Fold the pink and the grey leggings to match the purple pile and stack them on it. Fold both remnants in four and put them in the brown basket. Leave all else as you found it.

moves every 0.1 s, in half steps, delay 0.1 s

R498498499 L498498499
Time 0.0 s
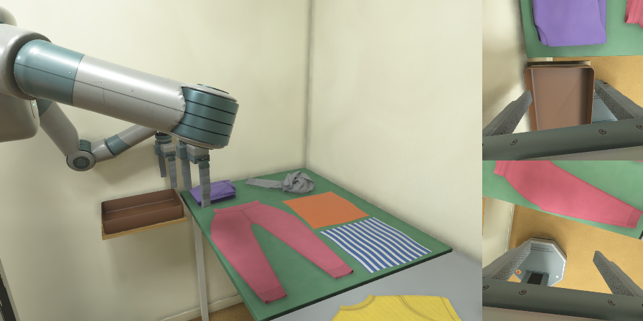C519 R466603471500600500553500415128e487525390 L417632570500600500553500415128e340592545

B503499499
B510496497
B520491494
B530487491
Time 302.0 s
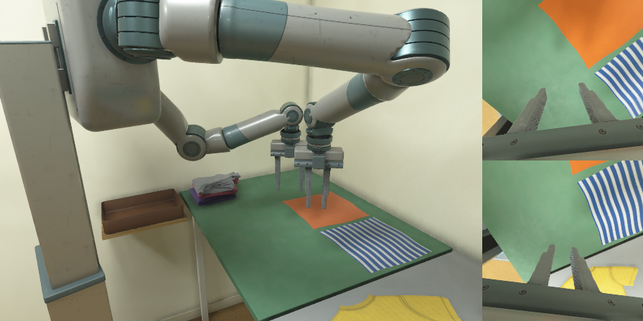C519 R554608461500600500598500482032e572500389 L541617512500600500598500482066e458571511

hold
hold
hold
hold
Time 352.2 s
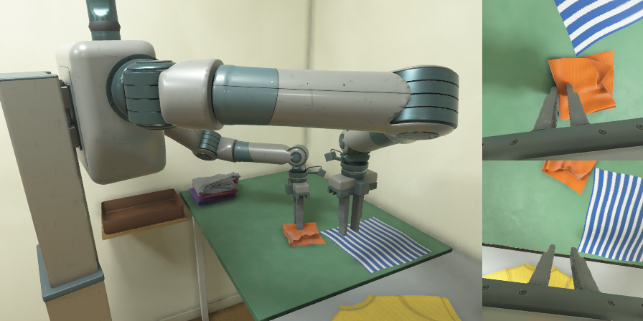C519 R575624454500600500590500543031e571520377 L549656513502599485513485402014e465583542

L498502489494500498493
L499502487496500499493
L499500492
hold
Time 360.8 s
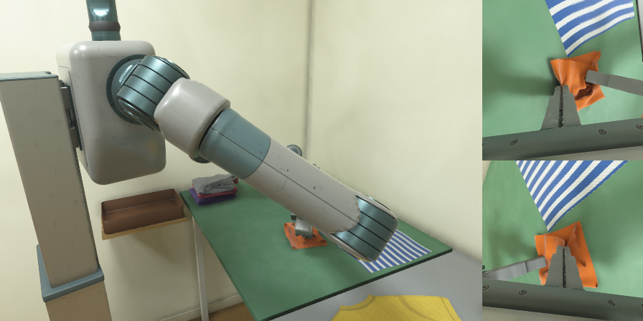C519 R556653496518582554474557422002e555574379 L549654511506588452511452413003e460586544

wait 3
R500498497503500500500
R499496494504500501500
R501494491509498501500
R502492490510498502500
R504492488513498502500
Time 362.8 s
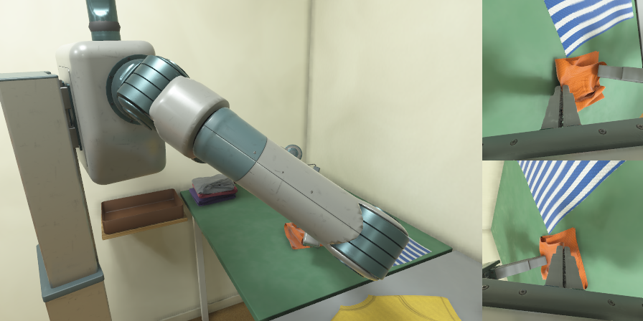C519 R558651489512571569473569433002e552571363 L550654510506587452511451413003e460586544

R496498502500500500500 L497498500500500500500
hold
hold
hold
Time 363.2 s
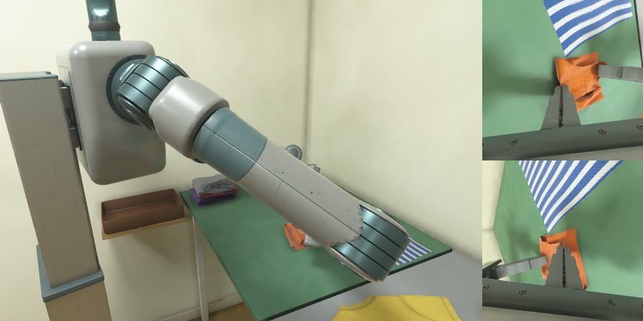C519 R558651490511571570473570433002e552571364 L550654510506587452511451413003e460586544

hold
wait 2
R504498505508500503500
R508498510514500505522
R510488507514498505500
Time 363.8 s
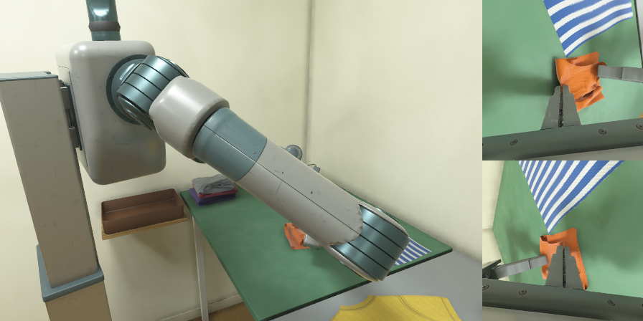C519 R558651490511570571472570434002e552572363 L550654510506587452511451413003e460586544

R510478497509498504528
R505472472
R502472448498498499500
R500472437490492493500
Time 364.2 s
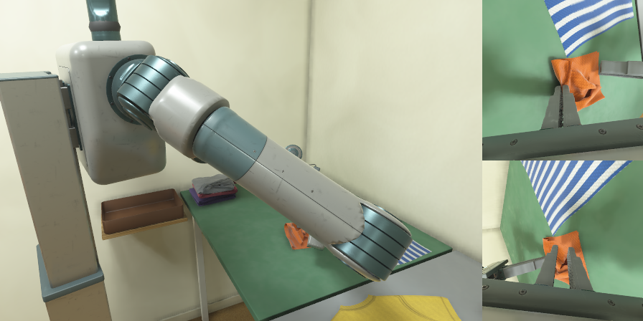C519 R560648489509567574471573438030e552568360 L550654511506587452511451413003e460586544

R502468435482482487500
R504462439475476483500e541408490
R503458443471472479500
R503454446468470480500
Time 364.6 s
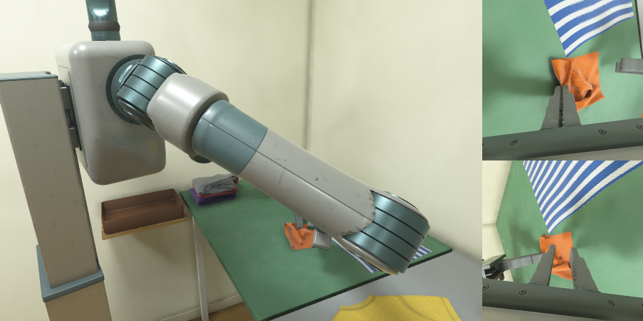C519 R561643479507572569482569430030e557556355 L550654511506587452511452413003e460586544

R505454447468470480500
R506454450468470480500
R507458451469470481500
R511462456470466484500
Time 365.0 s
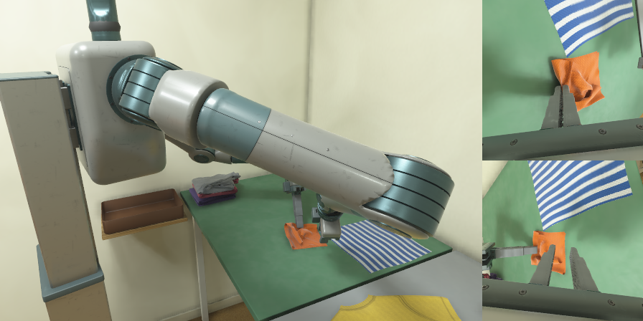C519 R562636470506582557501557418030e561544355 L550654511506587452511451413003e460586544

R513466460473464486500
R515470464475462487500
R517472465475462487500
R517472465475460490500
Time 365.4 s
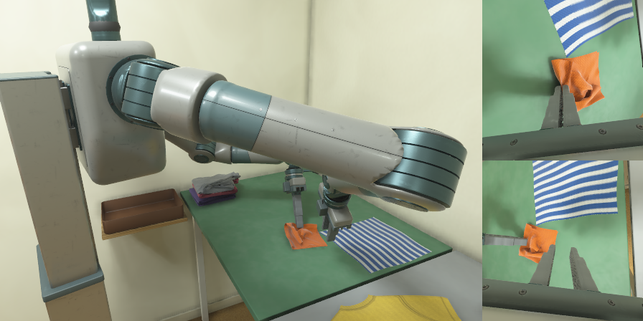C519 R565631464504589545522543413030e564535356 L550654511506587452511451413003e460586544

R519474467475460490500e517452524
R519474469475460490500e516458526
R521476471476460488500e515462528
R523478474476460488500
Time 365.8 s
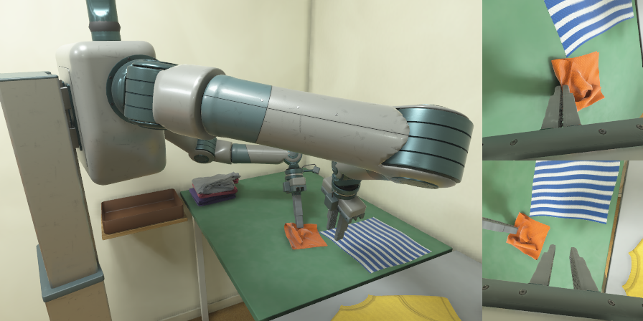C519 R568628459500594534543530415030e566529359 L550654511506587452511452413003e460586544

R524480476476462488500
R523482477476464488500
R523484482478466489500
R519488487481472492500
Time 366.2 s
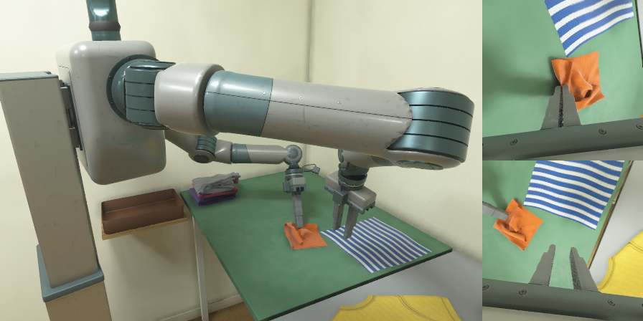C519 R572625455501598522561517423030e568524363 L550654511506587452511452413003e460586544

R514492490486478495500
R509494494491486496500
hold
hold
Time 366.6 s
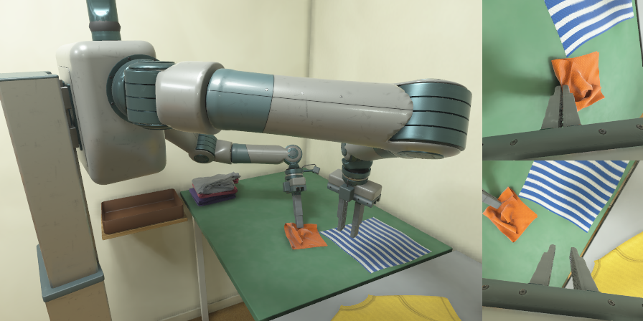C519 R575624454501599515570510430030e568523366 L550654511506587452511451413003e460586544

hold
hold
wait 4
L497496500510500500500
L497496500520500502500
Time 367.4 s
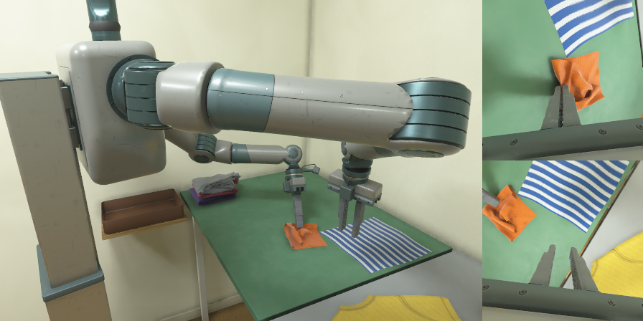C519 R575624454502599514571509430030e569523366 L550654511506587452511452413003e460586544

L497496500529500503500
L497494500534500504510
L497494500535500505505
L497492505537500504519
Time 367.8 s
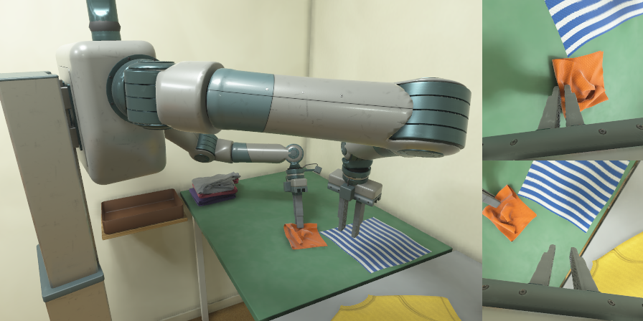C519 R575624454502599514571509430030e569523366 L549654511504594466512465407013e462585544

L495488514535500502500
L495484521534500504518
L495480521527500504500
L496476517519500504500
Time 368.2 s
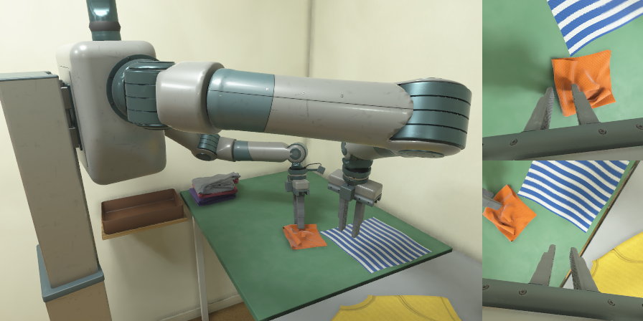C519 R575624454502599514571509430030e569523366 L549652512502599484512484402036e465582543

L496472509512500501500
L495466507507500500500
L495462504506500499500
L496458502504500501500
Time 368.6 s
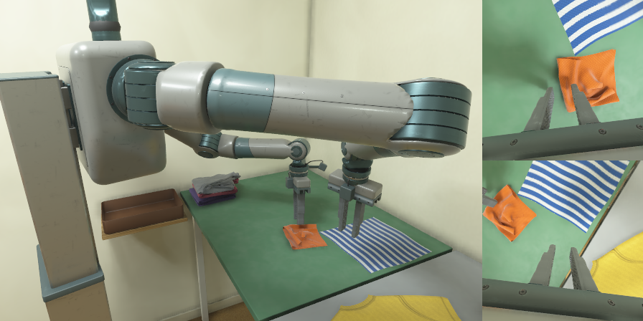C519 R575624454502599514571509430030e569523366 L549648514501600491512491401036e466580544

L497468500
hold
hold
L497496500
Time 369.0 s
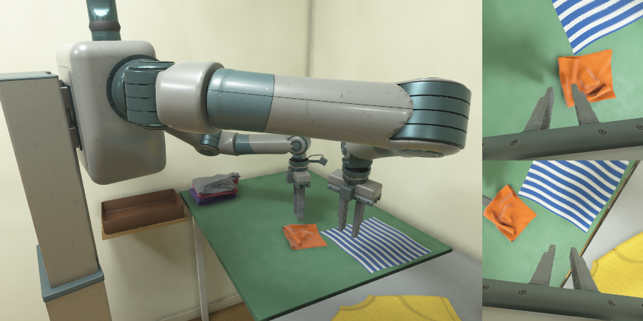C519 R575624454502599514571509430030e569523366 L549644514501600493512493401036e467579545

hold
hold
R498496499500496500500 L498496499502492501500
R501494496498490499500 L498492496502484501503
R504494491498482499500 L499490492502472501500
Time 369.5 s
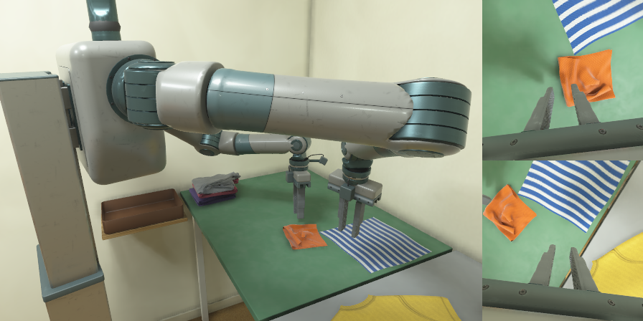C519 R575624453501599514572509431030e569523366 L549643514501600493515493401039e467579544

R508492486497474498500 L498488486502462501500
R509492484495470497500 L497488483503454502500
R510490485495468497500 L497486483504452501500
R510490485495468497500 L498488482504450501500
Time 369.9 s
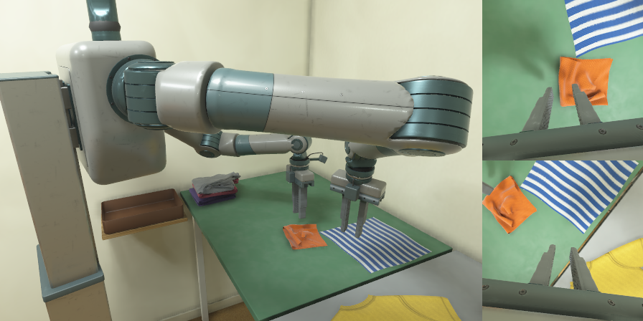C519 R577623451501599513582507442030e568522365 L549642512501600495537495407039e467581542

R510492485495468497500e502488501 L499490484503450502503e509504480
R510492485495468497500 L498492482503450502500
R510492485495468497500 L498492482503452502500
R509492487495468497500 L499492480503452502500
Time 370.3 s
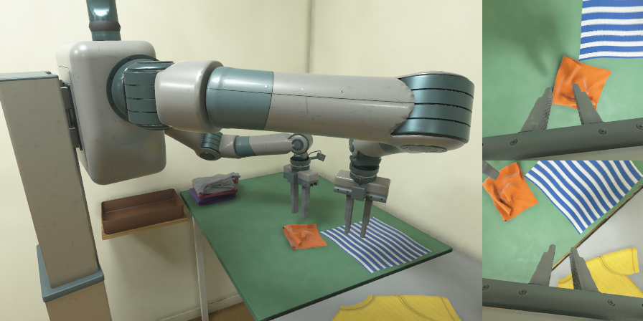C519 R579622449500599510590504457030e568520365 L549641509501600497560497420042e468582539

R509494487495468497500 L499492480503452502503
R508494489496468495500 L499494480503450502500
R508496489495468497500 L498496479503450502500
R507496490497468498500 L498498479503450502500
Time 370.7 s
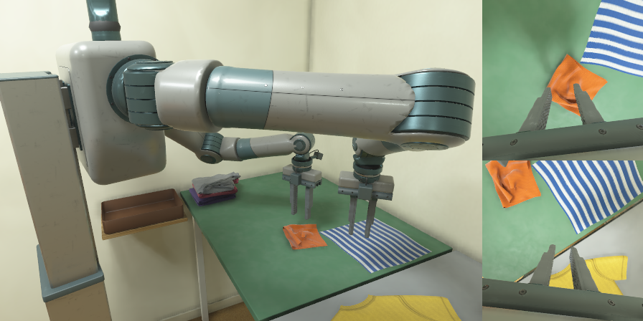C519 R581621447501600508596501474030e568520364 L550640506500600499579499439045e469584534

R507496490497468498500 L498498479502452501500
R507498490497466498500 L499498477503452500500
R506498492497466498500 L498500479501452498503
R506498492496466499500 L497502476501450498500
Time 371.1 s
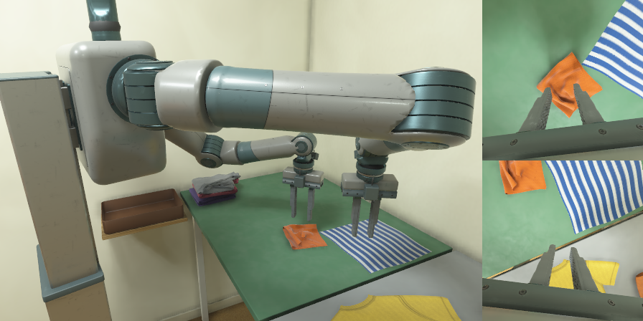C519 R582621445500600506600500492030e568519364 L550640503500600500592500462048e470586529

R505496493496468499500e503492510 L498502474500450500500
R506496492496468499500 L498504474500450500500
R506498492497468498500 L498506474500450500503e506510467
R505498493497468498500 L498508474500452500500
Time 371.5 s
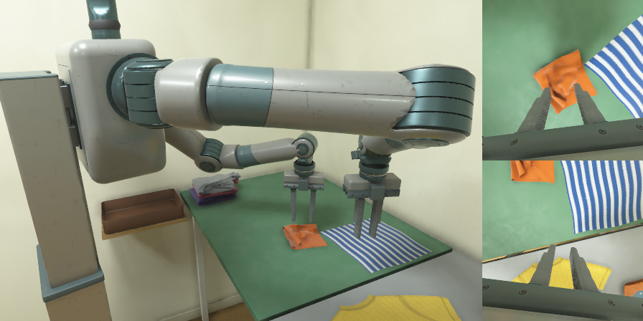C519 R584621444500600504600500509030e568518365 L550641499500600500599500488051e470588523

R505498493496466499500e503498510 L498508474500452500500
R506496495496466499500e504496512 L500508473500452500500
R505496496496468499500e506492516 L498510472501452498500
R505498496497470498500 L498512474501454498500
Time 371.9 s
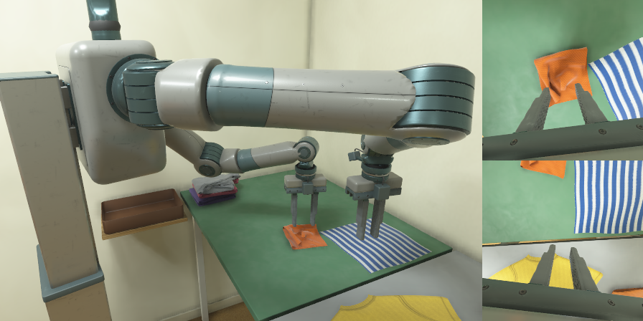C519 R585621443500600502596500527030e569518366 L550643494500600500599500515051e470590518

R504498498497472498500 L498512474501458498503
R502496497497476498500 L501508478500464500500
R501498498497482500500 L499506484500472500500
L498504489
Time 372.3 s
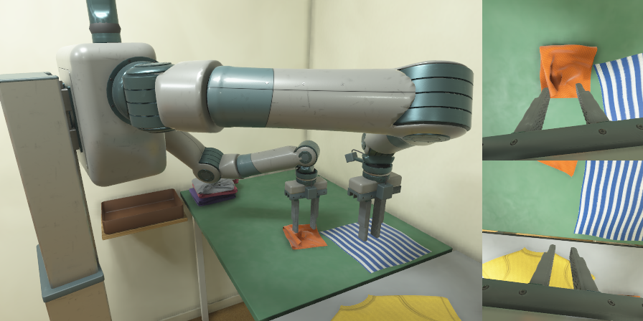C519 R586621443500600501592500540030e569517367 L550645491500600500594500535054e470593513

R498498499500494500500
hold
L497498500
R497496500
